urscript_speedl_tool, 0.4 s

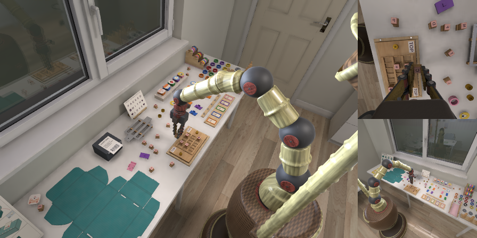R 62 987 835, -1 100 -1, -83 0 55, 17. Base. Camera 1085, 5 72 69, 100 -7 0

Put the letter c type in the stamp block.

speedl(in_tool([-0.090, -0.064, 0.029, 0.00, -0.01, -0.06]), a=5)
rq_move(233)
set_base([0.000, 0.000, 0.000])
